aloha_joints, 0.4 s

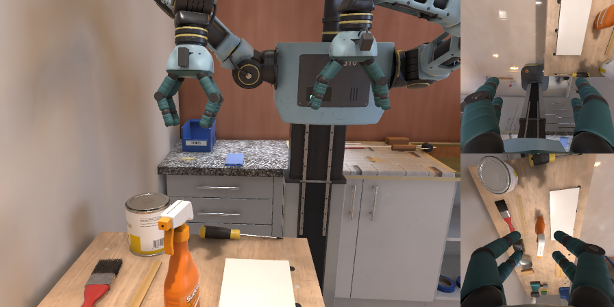R joints -16 134 19 102 -54 71 120, 482 -340 343, 18 -3 -98, 11 99 -1, 49, tips 19 -33 131, 19 33 131, -19 33 131, -19 -33 131. L joints 109 9 -81 85 -72 104 -10, 411 -33 368, 0 0 -100, 0 -100 0, 112, tips 19 66 131, 19 -66 131, -19 -66 131, -19 66 131. Torso joints 806. Camera 1131 -216 470, -96 -7 -28, -7 100 0
[1.907, 0.159, -1.406, 1.483, -1.252, 1.808, -0.180, 1.00, 0.019, 0.066, 0.131, 0.019, -0.066, 0.131, -0.019, -0.066, 0.131, -0.019, 0.066, 0.131, -0.283, 2.346, 0.327, 1.775, -0.948, 1.234, 2.087, 0.44, 0.019, -0.033, 0.131, 0.019, 0.033, 0.131, -0.019, 0.033, 0.131, -0.019, -0.033, 0.131, 0.806]

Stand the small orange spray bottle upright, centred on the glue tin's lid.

[1.907, 0.160, -1.404, 1.486, -1.251, 1.808, -0.177, 1.00, 0.019, 0.066, 0.131, 0.019, -0.066, 0.131, -0.019, -0.066, 0.131, -0.019, 0.066, 0.131, -0.722, 2.400, 0.561, 1.486, -1.096, 1.076, 2.150, 0.49, 0.019, -0.036, 0.131, 0.019, 0.035, 0.131, -0.019, 0.035, 0.131, -0.019, -0.035, 0.131, 0.806]
